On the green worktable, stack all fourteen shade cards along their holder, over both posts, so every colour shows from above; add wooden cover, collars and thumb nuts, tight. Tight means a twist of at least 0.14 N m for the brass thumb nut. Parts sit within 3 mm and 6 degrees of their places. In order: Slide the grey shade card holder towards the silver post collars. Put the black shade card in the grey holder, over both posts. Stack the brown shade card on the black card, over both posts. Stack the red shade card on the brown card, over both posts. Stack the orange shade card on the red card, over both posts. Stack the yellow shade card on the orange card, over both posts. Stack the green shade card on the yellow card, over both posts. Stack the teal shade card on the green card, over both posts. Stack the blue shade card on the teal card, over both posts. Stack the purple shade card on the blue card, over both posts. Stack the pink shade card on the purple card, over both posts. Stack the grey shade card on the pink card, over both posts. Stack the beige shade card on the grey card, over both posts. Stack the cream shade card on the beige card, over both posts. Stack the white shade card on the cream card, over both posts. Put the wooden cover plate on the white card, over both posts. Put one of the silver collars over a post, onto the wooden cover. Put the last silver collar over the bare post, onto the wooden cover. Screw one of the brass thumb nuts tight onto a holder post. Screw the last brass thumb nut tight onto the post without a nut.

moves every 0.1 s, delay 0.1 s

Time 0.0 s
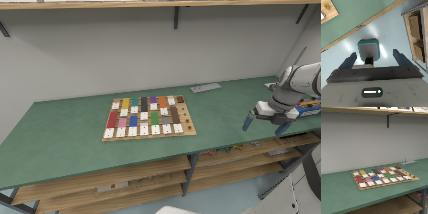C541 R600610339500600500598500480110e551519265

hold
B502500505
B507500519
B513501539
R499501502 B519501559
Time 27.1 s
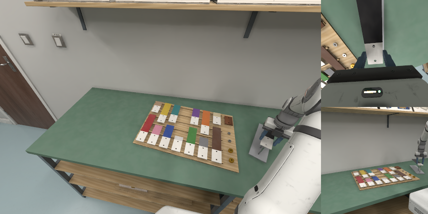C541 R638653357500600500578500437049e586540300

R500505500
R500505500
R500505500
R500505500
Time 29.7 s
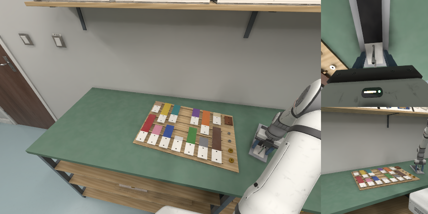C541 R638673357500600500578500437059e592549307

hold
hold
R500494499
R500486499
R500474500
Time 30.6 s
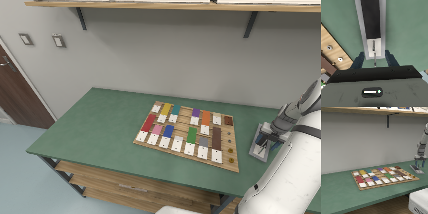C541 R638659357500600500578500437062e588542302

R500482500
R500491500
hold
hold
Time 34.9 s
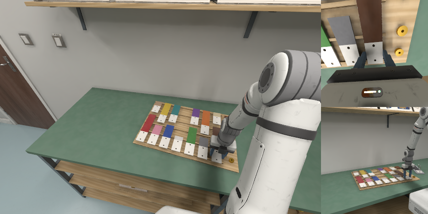C541 R575671348500600500595500469049e559532302

R500482500
R501468500500501500500
R505458500500503500500
R521458502500507501500
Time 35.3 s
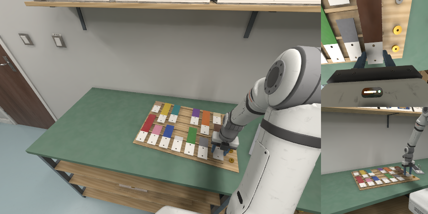C541 R575662348500600500595500468049e557529296

R538466505500510501500
R552482508500510500500
R557495508500510499500
R559501508500510499500
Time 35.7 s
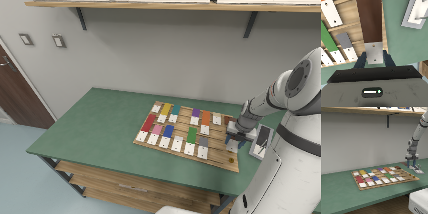C541 R593650351499600500590501456049e560526289

R561501508500510499500
R561501509500509499500
R559501508500508499500
R555503507500507499500
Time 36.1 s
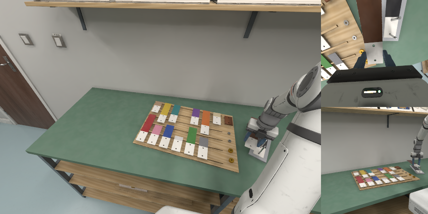C541 R618650354499600500582500443049e573532295

R548504506500506499500
R535504505500504500500
R522503504500502500500
R511502502
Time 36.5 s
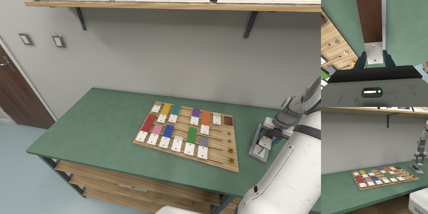C541 R636652356499600500578501437049e584539299

hold
hold
hold
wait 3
R499501499
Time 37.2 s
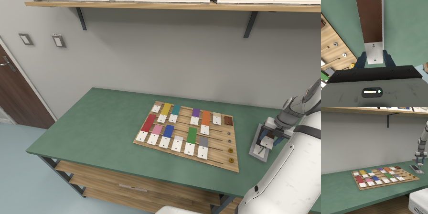C541 R638652356500600500578500437049e586540300

R499502499
R499503500
R500504500
R500505500
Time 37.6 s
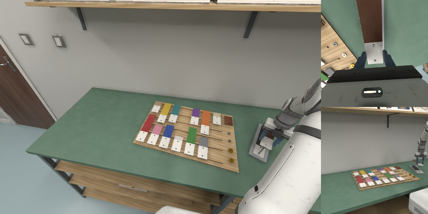C541 R638653356500600500578500437049e586540300

R500505500
R500505500
R500505500
R500504500
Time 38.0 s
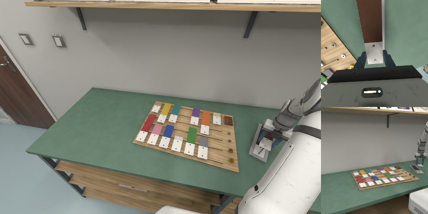C541 R638656356500600500578500437049e586541301

R500504500
R500504500
R500504500
R500503500
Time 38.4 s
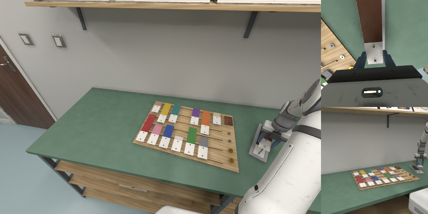C541 R638657356500600500578500437049e587542301

hold
hold
hold
R500506500
R500514500
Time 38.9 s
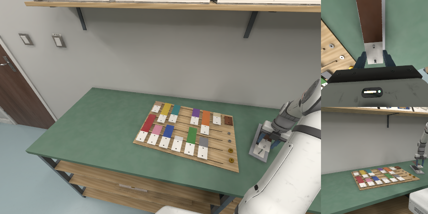C541 R638658356500600500578500437049e587542302

R500524500
R501529500
R500526499
R500518500
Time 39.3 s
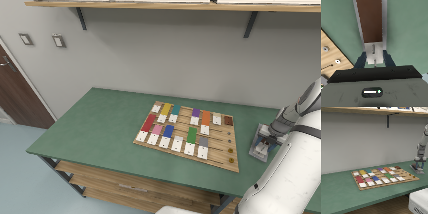C541 R638667356500600500578500437049e590546305

R500509500
hold
hold
R500499499500501500500
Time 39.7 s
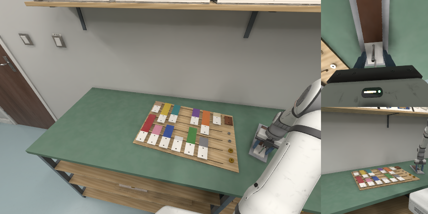C541 R638672356500600500578500437049e592548307

hold
hold
R500500500500500500514
R500500500500500500513
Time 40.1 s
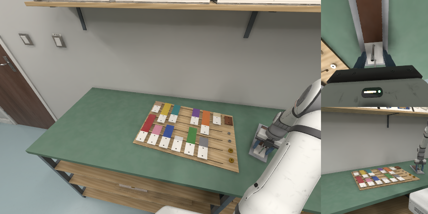C541 R638672356500600500577500436049e592548306

hold
hold
hold
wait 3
R500492500500500500503
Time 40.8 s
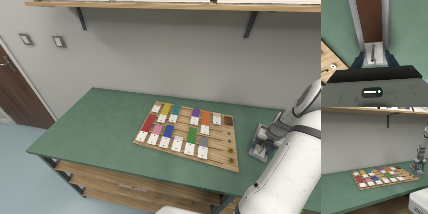C541 R638672356500600500577500436062e592548306

R500481500
R499465500
R497455500500499500500
R484455502500498500500
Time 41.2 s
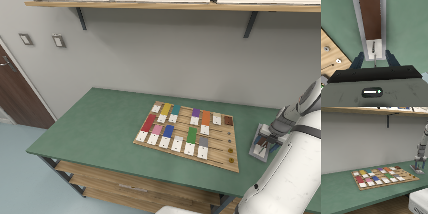C541 R638662356500600500577500436065e589545304

R469463504500498500500
R453479507500497500500
R444494509500497500500
R439502509500497500500
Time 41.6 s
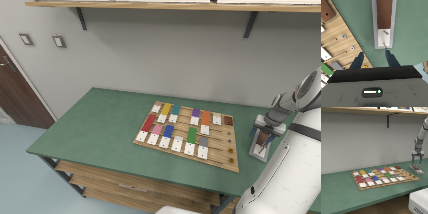C541 R623649359500600500580500439065e578535298

R438504509500496501500
R438503509500496501500
R439503509500496501500
R439503509500496500500
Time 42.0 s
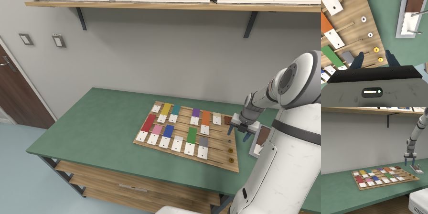C541 R596650363500600500583500444065e566531298

R439502509500496500500
R438502509500496501500
R438503510500495501500
R439503510500495501500
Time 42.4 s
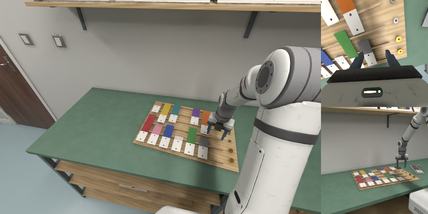C541 R570651366501600500586499449065e555529298

R439502510500495501500
R439502510500496501500
R438502510500496501500
R438503510500495501500
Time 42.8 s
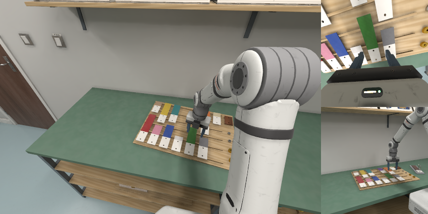C541 R543652371501600500589499455065e544530301

R438503510500495501500
R439502510500496501500
R439503510500496501500
R438503510500496501500
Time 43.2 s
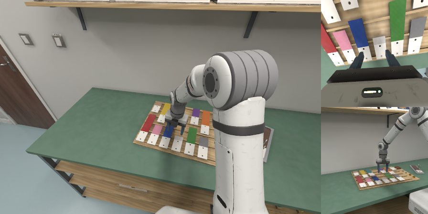C541 R517653374501600500592499461065e533532305

R438504510500496501500
R439508510500497501500
R441513510500497501500
R446519510501497500500
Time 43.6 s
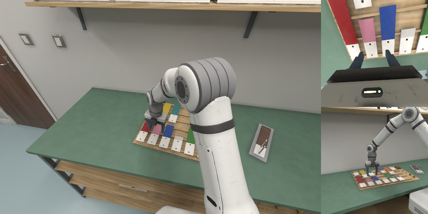C541 R491656378500600500594500466065e521538310

R454523508501497500500
R467521505500498501500
R480515504
R491507502
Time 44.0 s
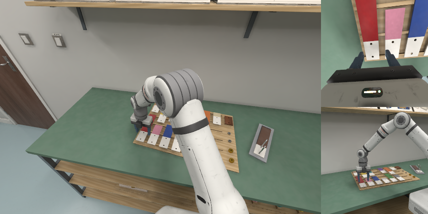C541 R473665381501600500595499469065e509547316

hold
hold
hold
hold
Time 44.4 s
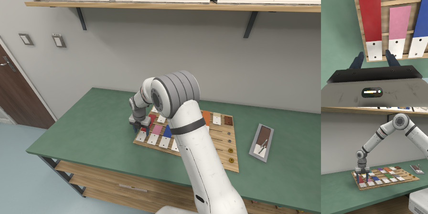C541 R472666381500600500595500469065e508549317

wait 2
R500506500
R500512499500500500493
R500514499
R500512499
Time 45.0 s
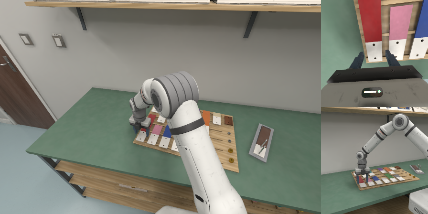C541 R472669381500600500595500469064e507550318

R500508499
hold
R500500500
R500499500500500500480
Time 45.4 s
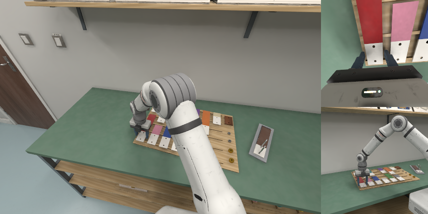C541 R472672381500600500595500469058e507552319

hold
hold
hold
hold
hold
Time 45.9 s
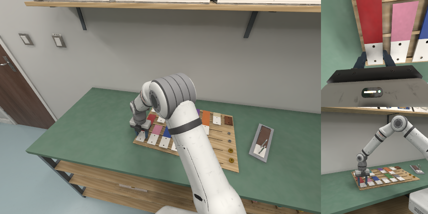C541 R472672381500600500595500469049e507552319

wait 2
R500491500
R501480500
R503464499
R508453498500501500500
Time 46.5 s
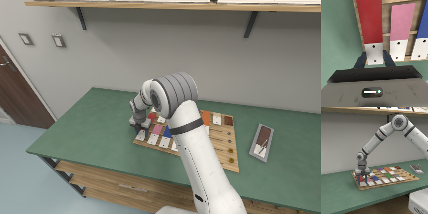C541 R472668381500600500595500469049e508550318

R526457496500503500500
R545469493500504500500
R557484491500504500500
R562495490500504499500
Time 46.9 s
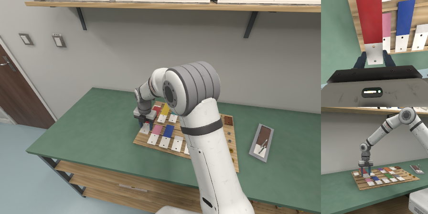C541 R482651380499600500594501466049e517539310

R564500490500504499500
R565501491500504499500
R564501490500504499500
R564501491500504499500
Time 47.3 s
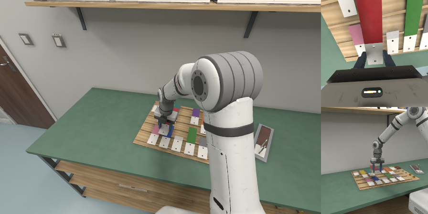C541 R509650376499600500592501460049e529533304

R564500491500504499500
R564500491500505500500
R564500490500505500500
R564500490500504499500
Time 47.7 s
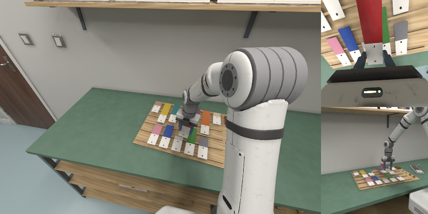C541 R537650372499600500589501454049e541530300

R564500491500504499500
R564500492500505499500
R564501491500505499500
R564501491500504499500
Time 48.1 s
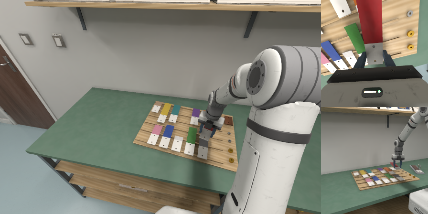C541 R564650367499600500586501449049e552529298

R565500492500504499500
R565500492500504499500
R565500491500504499500
R564500491500504499500
